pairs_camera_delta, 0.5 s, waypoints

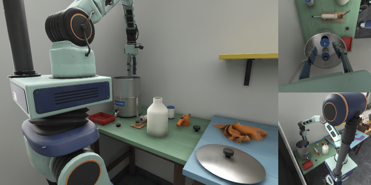R -50 -145 1046, 0 98 20, -39 19 -90, 66. Base. Camera 388, -1 -98 -20

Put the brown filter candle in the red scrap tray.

position x=-1 y=+81 z=+17 rotation rx=+0.1 ry=+0.0 rz=+0.0 | base forward=+0 left=+0 turn_left=+0.0
